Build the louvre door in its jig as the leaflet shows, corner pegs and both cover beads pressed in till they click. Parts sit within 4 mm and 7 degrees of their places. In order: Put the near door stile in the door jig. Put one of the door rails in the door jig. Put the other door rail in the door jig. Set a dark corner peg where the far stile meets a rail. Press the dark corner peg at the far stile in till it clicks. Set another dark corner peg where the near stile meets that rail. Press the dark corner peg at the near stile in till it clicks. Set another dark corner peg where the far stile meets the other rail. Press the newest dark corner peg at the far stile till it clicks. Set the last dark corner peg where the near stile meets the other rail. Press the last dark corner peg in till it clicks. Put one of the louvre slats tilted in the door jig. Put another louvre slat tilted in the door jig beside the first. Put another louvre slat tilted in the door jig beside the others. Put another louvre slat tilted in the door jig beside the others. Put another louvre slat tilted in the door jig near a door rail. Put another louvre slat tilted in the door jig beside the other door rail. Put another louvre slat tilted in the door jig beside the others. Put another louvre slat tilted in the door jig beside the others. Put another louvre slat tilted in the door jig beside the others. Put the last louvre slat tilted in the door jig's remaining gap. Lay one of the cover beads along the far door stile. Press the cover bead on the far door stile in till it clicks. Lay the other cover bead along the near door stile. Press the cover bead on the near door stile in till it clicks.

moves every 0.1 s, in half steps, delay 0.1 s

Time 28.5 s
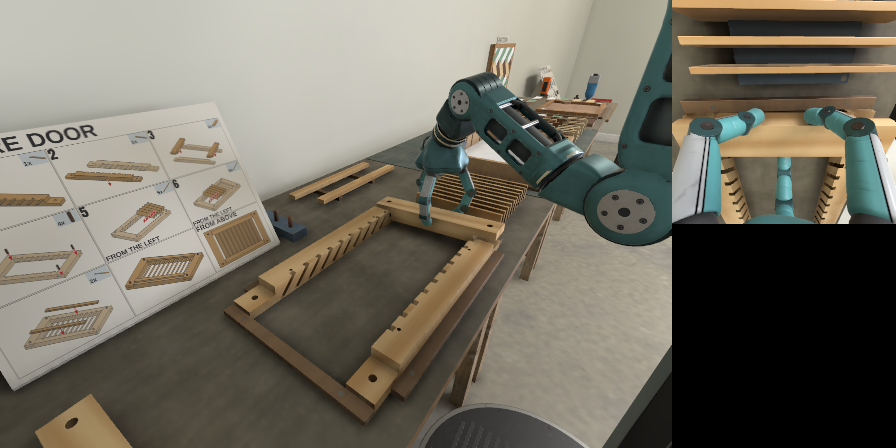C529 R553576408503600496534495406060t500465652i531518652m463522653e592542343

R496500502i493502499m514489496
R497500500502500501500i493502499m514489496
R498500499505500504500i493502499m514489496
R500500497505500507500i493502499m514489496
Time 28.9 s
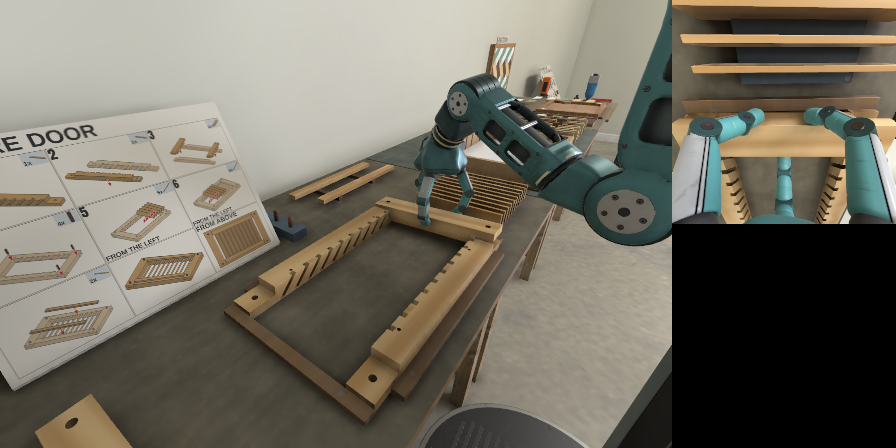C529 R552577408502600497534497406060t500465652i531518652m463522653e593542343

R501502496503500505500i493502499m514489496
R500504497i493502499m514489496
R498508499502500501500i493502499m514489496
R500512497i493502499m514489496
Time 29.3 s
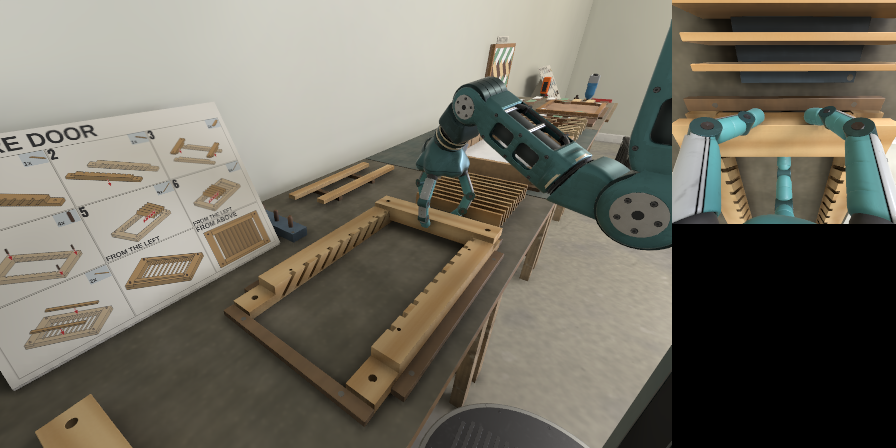C529 R552578408500600499534499406060t500465652i531518652m463522653e594541341

R501512498i493502499m514489496
R501510498i493502499m514489496
Ri493502499m514489496
R500502500i493502499m514489496
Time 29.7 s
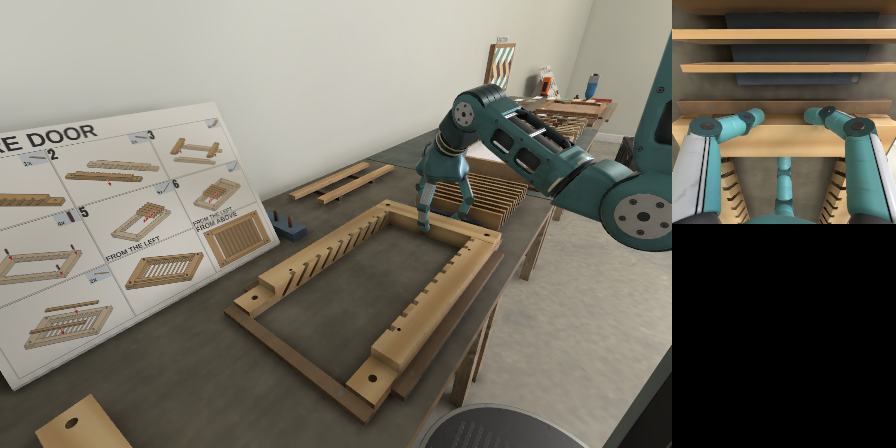C529 R552580408500600499534500406060t500465652i531518652m463522653e595541340

Ri493502499m514489496
Ri493502499m514489496
Ri493502499m514489496
Ri493502499m514489496
Ri493502499m514489496
Ri494500499m513490496
Rt500502500i497501500m506495499
R500498500t500499500i501500500m500500501
R500492500m499500500
R500486500t500498500i502501500m499501500
R498472499t500498500i502501500m499501499
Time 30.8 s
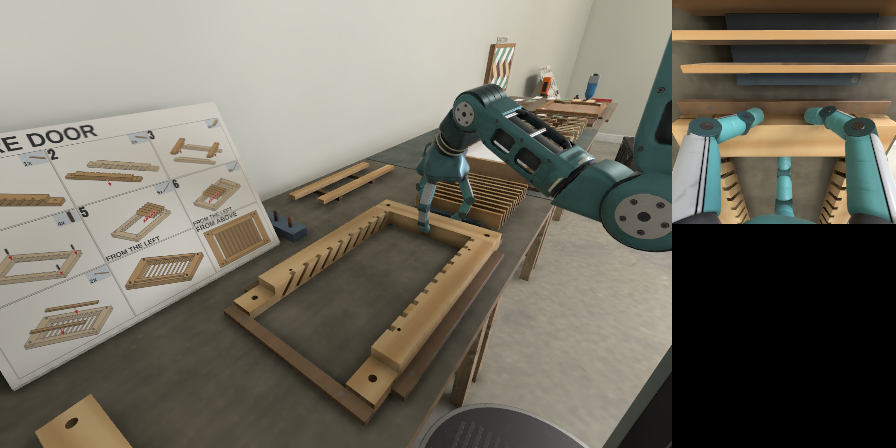C529 R553579408500600499534500406063t500463652i532519652m461523653e594541340

R498458499t500497500i503502500m498501500
R500456500t500490500i509505500m494503500
R500468500m496502500
R500482500t500493500m498501499
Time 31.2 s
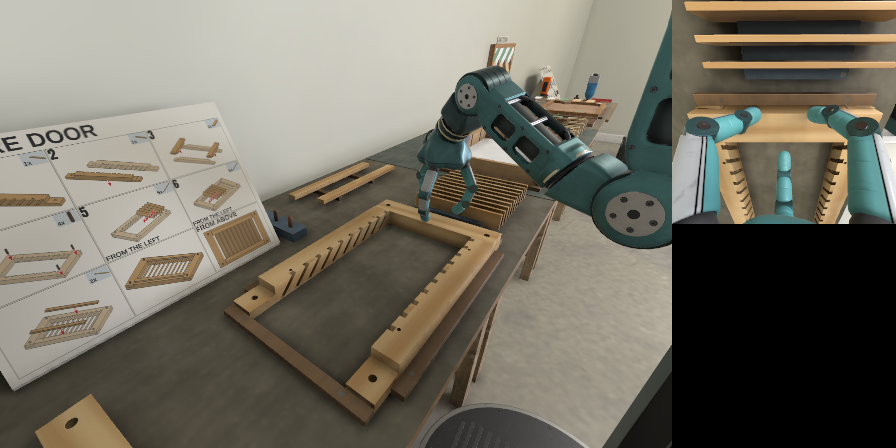C529 R552571408499600500534500406074t500457652i538522652m457525653e593542343

R500492500m502499499
Rm502499500
hold
hold
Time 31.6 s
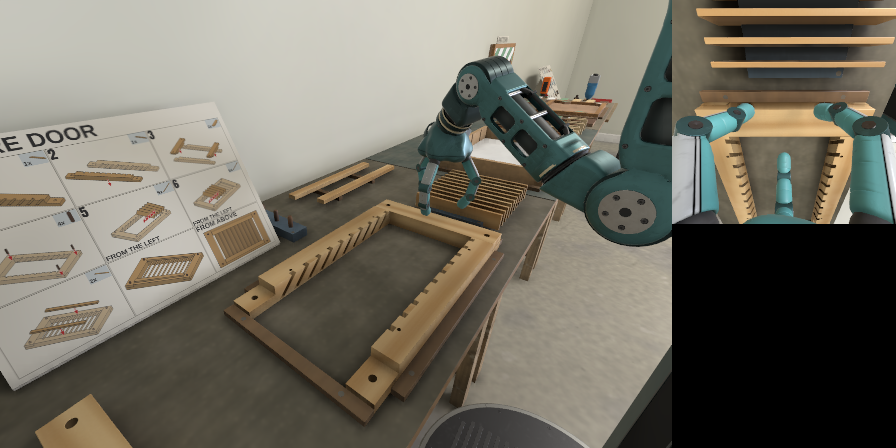C529 R552570408499600499534500406080t500452652i542524652m458524653e592542343

B500500504
B501500515
B503500531
R498500499 B504500547
B505500558
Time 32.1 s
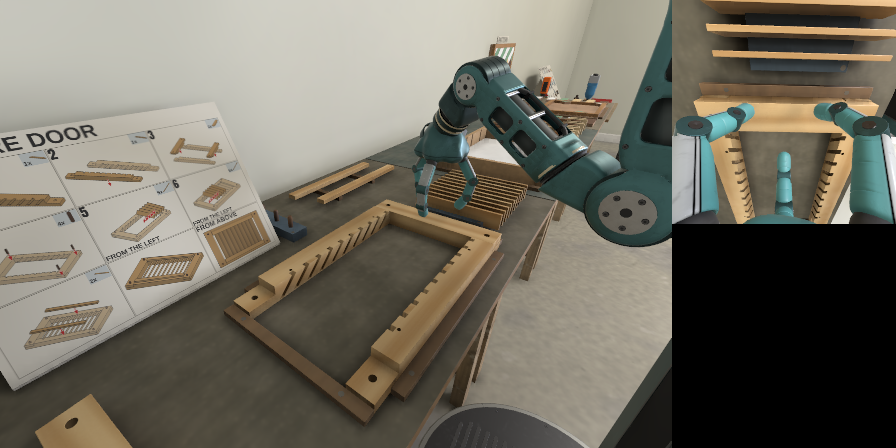C529 R549570406499600499538500407079t500452652i542524652m458524653e592542343

B506500568
B506500573
B506500575
B506500574
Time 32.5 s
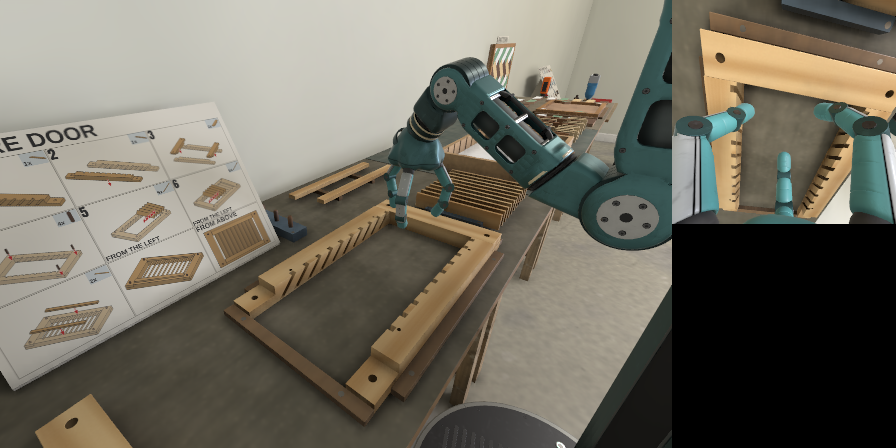C529 R533570394500600499556499417079t500452652i542524652m458524653e587542341

B505500569
B504500560
B503500549
B502500535
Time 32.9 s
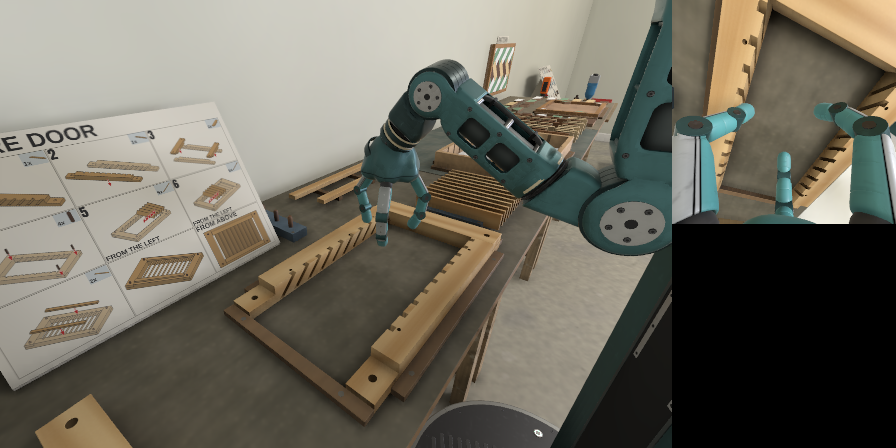C529 R522570381500600499570499428079t500452652i542524652m458524653e585542339

B501500519
hold
R502500501
hold
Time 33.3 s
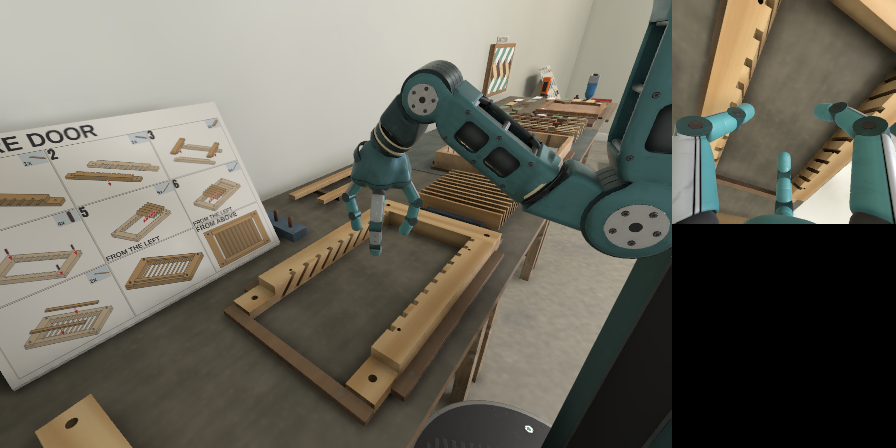C529 R518570376500600499574500433079t500452652i542524652m458524653e584542338

hold
hold
R493500489500498500500t500496501i503502501m497502500
R485498478500496500500
